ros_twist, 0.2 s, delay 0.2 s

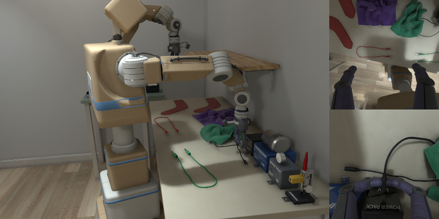R 487 -241 37, -1 0 -100, 26 97 0, 4, tips 0 -11 127, 0 10 128. L 344 160 343, 0 0 -100, 0 -100 0, 126, tips 0 75 146, 0 -74 147. Base. Camera -180 -1146 581, 31 90 -31, 94 -34 -5

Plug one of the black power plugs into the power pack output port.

right_twist: {linear: {x: 0.047, y: -0.015, z: -0.003}, angular: {x: 0.00, y: 0.00, z: 0.00}}
right_gripper: {position: 0.000}
right_thumb: {thumb_x: 0.000, thumb_y: 0.000, thumb_z: 0.000}
right_index: {index_x: 0.000, index_y: 0.000, index_z: 0.000}
left_twist: {linear: {x: 0.000, y: 0.000, z: 0.000}, angular: {x: 0.00, y: 0.00, z: 0.00}}
left_gripper: {position: 0.126}
left_thumb: {thumb_x: 0.000, thumb_y: 0.000, thumb_z: 0.000}
left_index: {index_x: 0.000, index_y: 0.000, index_z: 0.000}
cmd_vel: {linear: {x: 0.000, y: 0.000}, angular: {z: 0.00}}
